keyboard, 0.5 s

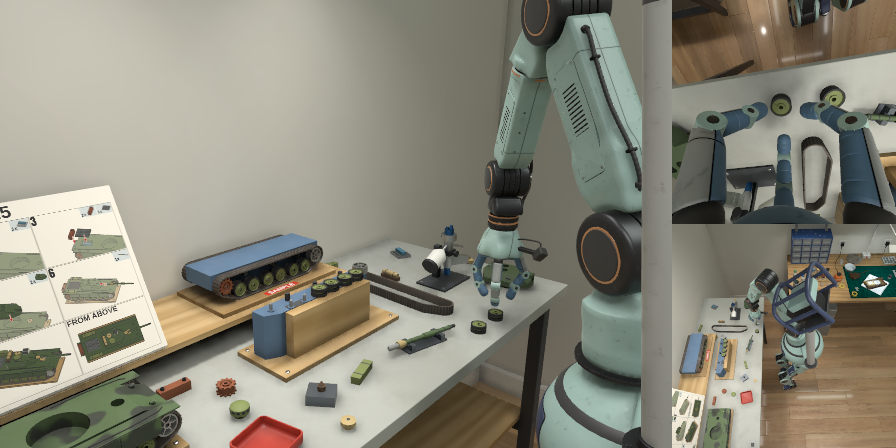R 341 472 1061, 0 100 0, -99 0 -15, 43, tips 0 -30 146, 25 15 146, -26 15 146. Base. Camera 530, 0 28 96, 100 0 0

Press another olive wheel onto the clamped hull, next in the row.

> d2 f37 w3 x8 thumb 0 4 0 index -3 -2 0 middle 4 -2 -1
